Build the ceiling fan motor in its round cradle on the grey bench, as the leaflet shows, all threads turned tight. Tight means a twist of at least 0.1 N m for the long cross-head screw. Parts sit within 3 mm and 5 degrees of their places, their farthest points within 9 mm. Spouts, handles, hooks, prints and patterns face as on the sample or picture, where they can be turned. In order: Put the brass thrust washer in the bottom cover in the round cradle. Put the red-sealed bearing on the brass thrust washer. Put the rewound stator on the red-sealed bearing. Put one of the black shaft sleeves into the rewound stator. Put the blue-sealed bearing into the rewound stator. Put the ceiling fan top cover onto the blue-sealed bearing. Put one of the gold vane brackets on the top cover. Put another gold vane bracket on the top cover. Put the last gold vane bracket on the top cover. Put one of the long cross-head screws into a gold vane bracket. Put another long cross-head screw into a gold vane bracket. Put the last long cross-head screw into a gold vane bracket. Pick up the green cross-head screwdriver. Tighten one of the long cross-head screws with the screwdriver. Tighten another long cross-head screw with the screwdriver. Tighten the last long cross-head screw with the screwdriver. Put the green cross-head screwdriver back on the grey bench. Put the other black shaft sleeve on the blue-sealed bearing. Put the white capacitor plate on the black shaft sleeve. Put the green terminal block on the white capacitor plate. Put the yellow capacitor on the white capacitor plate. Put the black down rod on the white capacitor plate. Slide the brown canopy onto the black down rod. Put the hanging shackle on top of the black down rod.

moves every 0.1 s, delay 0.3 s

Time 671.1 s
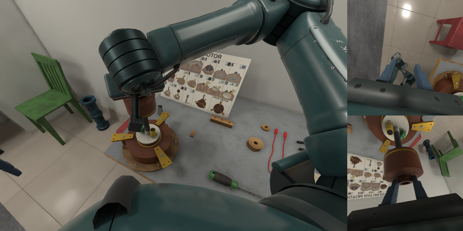C545 R473559327476570567405499468034e554513324 L398588273500600500544500590046e368536205 E482546

R501508501
R501510501
R501511500
R500511500
R500510500
R500506500
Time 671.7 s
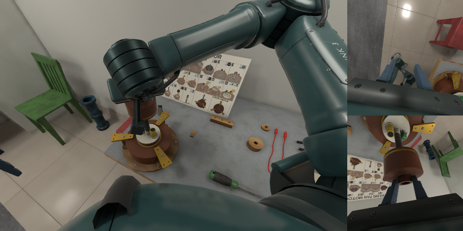C545 R474562328476570567405499468034e554514324 L398588273500600500544500590046e368536205 E482546

hold
hold
R500509500
R500520500
R500532500
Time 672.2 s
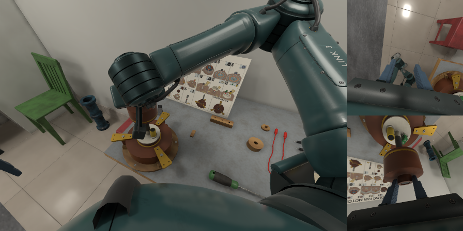C545 R474566328476570567405499468034e553516325 L398588273500600500544500590046e368536205 E482546

R500538500
R501540500
R501538500
R500531500
R500522501
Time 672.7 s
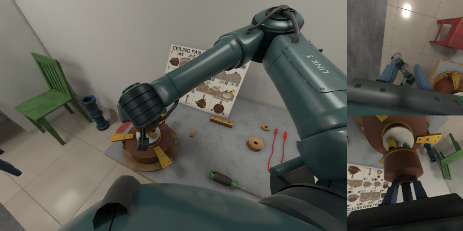C545 R474580328477570567405499468034e551522327 L398588273500600500544500590046e368536205 E482546

R500514501
R500510500
R500506500
hold
hold
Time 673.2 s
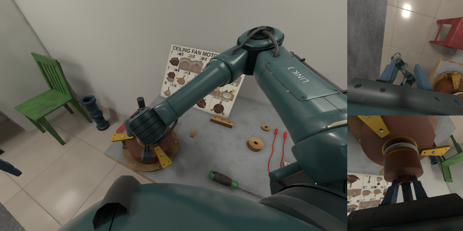C545 R474593328477570567405499468034e548531328 L398588273500600500544500590046e368536205 E482546

R500500499
R500500498
hold
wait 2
R500499500500500500510
R500499500500500500509
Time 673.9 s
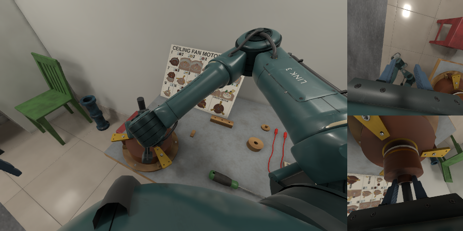C545 R474594328477570567405499468034e548532328 L398588273500600500544500590046e368536205 E482546

hold
hold
R501499495
R505497486
R507493480
R507488480
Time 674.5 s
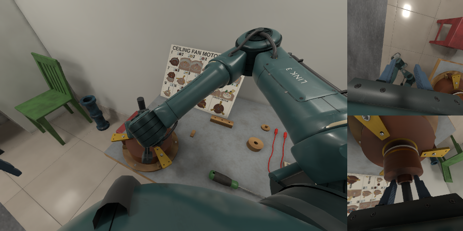C545 R474593327477570567405499468043e548531328 L398588273500600500544500590046e368536205 E482546

R505477486
R502462493
R500451500499501500500
R500447504498501499500
R501448510497501499500
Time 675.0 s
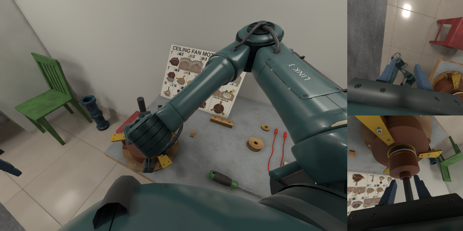C545 R477586319476570567405499468043e546528328 L398588273500600500544500590046e368536205 E482546

R501451517495503498500
R501454521494504498500
R502457522494504498500
R503466523494504498500
R502480524494504498500
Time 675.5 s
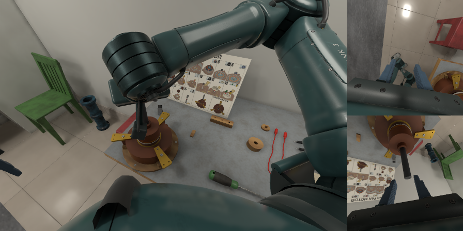C545 R477559324480575563404499471043e554515325 L398588273500600500544500590046e367536205 E482546

R502501524493504498500
R502522526492504498500
R503537529492505499500
R503542531491506499500
R503540534490506498500
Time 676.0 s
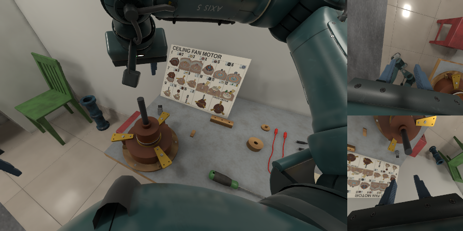C545 R478549336487583555402499478043e558511323 L398588273500600500544500590046e368536205 E482546

R503536537489506498500
R502535537489507499500
R502538535489506499500
R502543531491505500500
R502546526492505500500
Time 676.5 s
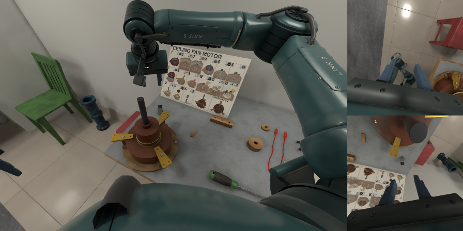C545 R480569354495592539401499489043e558523327 L398588273500600500544500590046e368536205 E482546

R502548522493504500500
R501548520494503500500
R501547517496503500500
R500544511497502500500
R500536505
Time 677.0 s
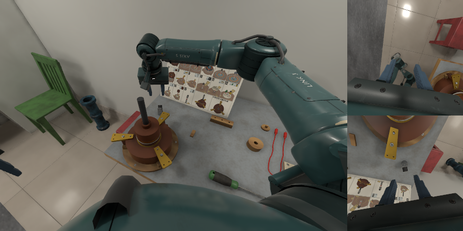C545 R481593369499597524400499498043e553536329 L398588273500600500544500590046e368536205 E482546

R500525502
R500513501
R500505500
hold
hold
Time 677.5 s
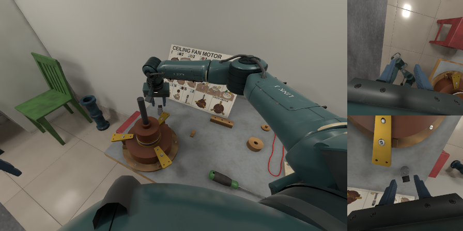C545 R481612373500598520400499501043e548547329 L398588273500600500544500590046e368536205 E482546

hold
R500506501500501500500
R501514503
R501523505
R500527506
R500527506
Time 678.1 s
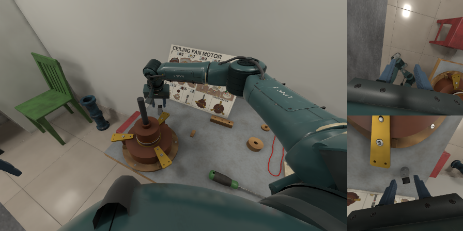C545 R481614373500598520400499501043e548547329 L398588273500600500544500590046e368536205 E482546

R500525505
R500518504
R500511502
hold
R500501500
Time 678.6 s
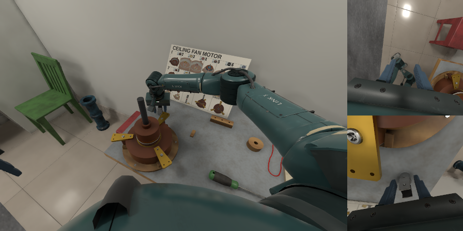C545 R481628376500598520400500501043e544554327 L398588273500600500544500590046e368536205 E482546

hold
R500500500500500500460
R500500500500500500460
R500500500500500500461
hold
hold
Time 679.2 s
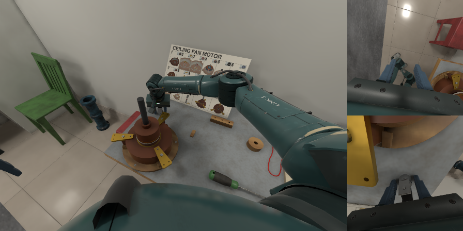C545 R481629376500598520400499501035e544556327 L398588273500600500544500590046e368536205 E482546

hold
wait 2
R500491500
R500481499
R499466494500502500500
R499456489500503500500
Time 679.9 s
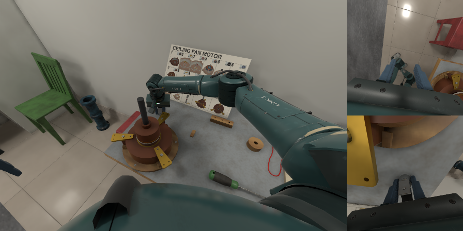C545 R481629376500598520400500501029e544556327 L398588273500600500544500590046e368536205 E482546

R497451486500504500500
R498451484499505500500
R497452482499505500500
R497451482500505499500
R497452479500505499500
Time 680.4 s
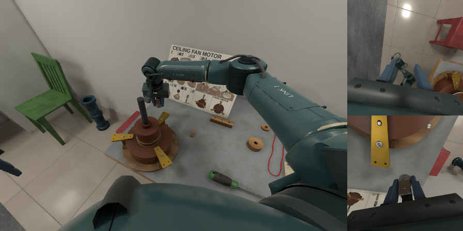C545 R480609372500598521400499506029e548546329 L398588273500600500544500590046e367536205 E482546

R496454477500506500500
R496456473500507500500
R496458470500508500500
R495460467500508500500
R495461466499509500500
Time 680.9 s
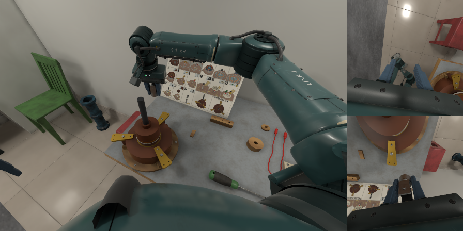C545 R479581359503598520402499517029e550531328 L398588273500600500544500590046e367536205 E482546

R495463465499510500500e493474494
R495465464500510500500e493467491
R495470463500510500500e492466489
R495477463500510500500e492468488
R496492470499508500500e493480491
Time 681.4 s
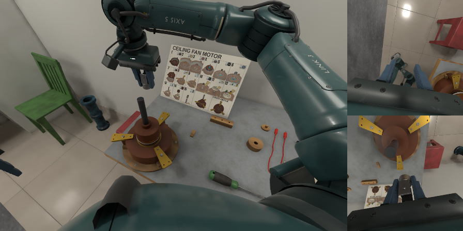C545 R476563343506598519405499532029e548522326 L398588273500600500544500590046e368536205 E482546

R496505478499506500500
R498513488
R499513495500501500500
R500508499
R500503500
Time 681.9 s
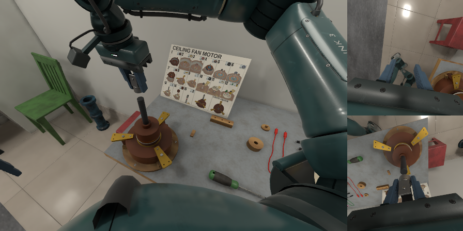C545 R474557327509598518411500545029e545509322 L398588273500600500544500590046e368536205 E482546

hold
hold
R500504500
R500509500500499500500
R500511501
R500511501
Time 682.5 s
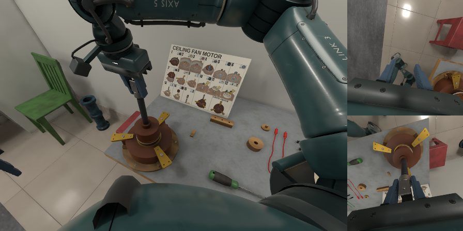C545 R474560327509598518411500545029e545511322 L398588273500600500544500590046e368536205 E482546

R500510500
R500510500
R500506500
hold
hold
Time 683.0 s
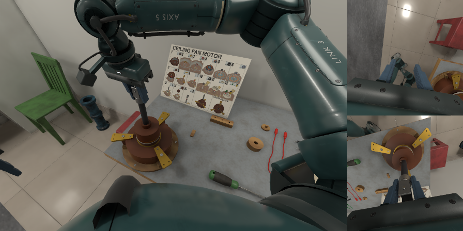C545 R474566327508598518411499545029e545513324 L398588273500600500544500590046e368536205 E482546

R500504500
R501509501499500500500
R501513501
R501517501
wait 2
R501514501498500500500
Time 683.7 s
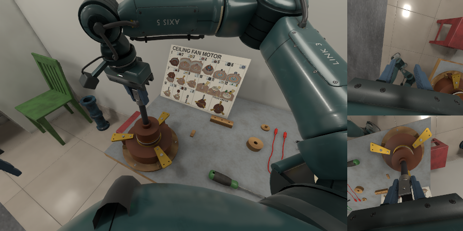C545 R474567327508598518411499545029e545515324 L398588273500600500544500590046e367536205 E482546

hold
R501512501
R501508500499500499500
R500503500
R500500500
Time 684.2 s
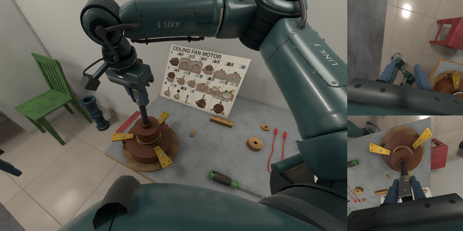C545 R474568327508598518411499545029e545515325 L398588273500600500544500590046e367536205 E482546

R500497499500500499500
R500496499
hold
hold
R500496499500500500510
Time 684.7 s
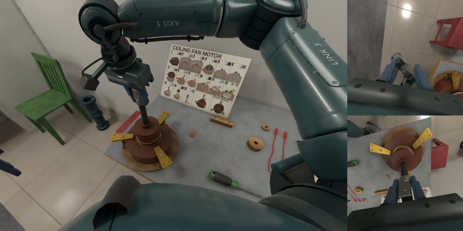C546 R474568327508598518411499545029e545515324 L398588273500600500544500590046e368536205 E482546

R500496499500500500508
hold
hold
R500496500
R499485497
R497474495
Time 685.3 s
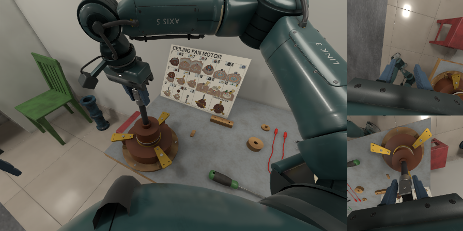C545 R474567327508598518411499545037e545514324 L398588273500600500544500590046e368536205 E482546

R496467493
R493468486500500500523e491480490
R487474473e486472484
R482481462e480473482
R479482456
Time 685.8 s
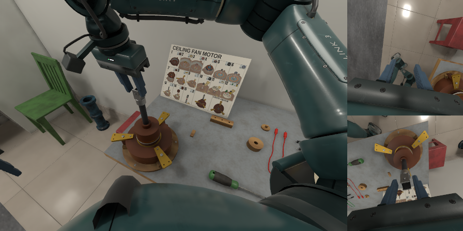C546 R472554323508598518411499545043e543508321 L398588273500600500544500590046e367536205 E482546

R479481455
R480482458
R483486466
R488491477e486489486
R494495488e494490489
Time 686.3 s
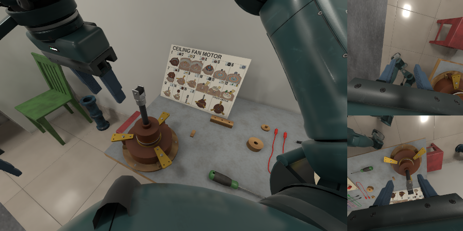C545 R463545303508598518410500545060e533498313 L398588273500600500544500590046e368536205 E482546

R498498495
hold
hold
hold
hold
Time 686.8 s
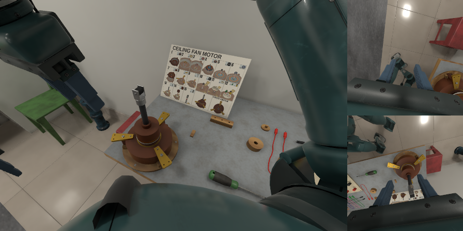C545 R459541295508598518411500545060e526493307 L398588273500600500544500590046e367536205 E482546

hold
hold
hold
hold
hold
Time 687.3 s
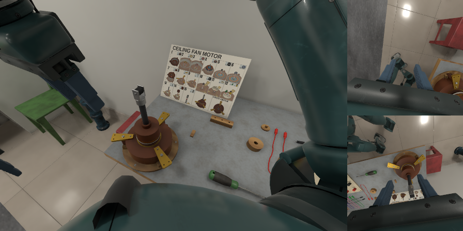C545 R459541295508598517410500545060e526493307 L398588273500600500544500590046e368536205 E482546

hold
hold
hold
hold
hold
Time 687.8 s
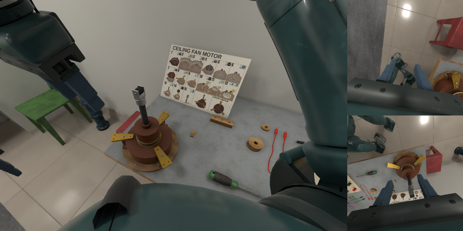C545 R459541295508598517410500545060e526493307 L398588273500600500544500590046e368536205 E482546

done
